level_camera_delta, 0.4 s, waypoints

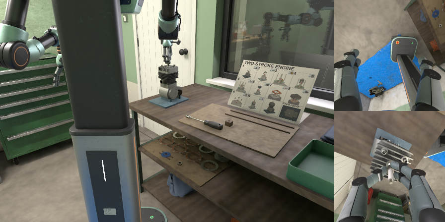R 3 269 1423, 0 100 0, -35 0 -94, 5, tips 0 -12 146, 12 11 147, -12 10 146. L -482 300 1070, 0 100 0, 100 0 -2, 126, tips 0 75 145, 12 -74 147, -12 -74 147. Base. Camera 540, -1 40 92, 100 2 0

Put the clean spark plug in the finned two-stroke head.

R501506500500500500495t500508497i500495498m500493497 L500500500500500500500
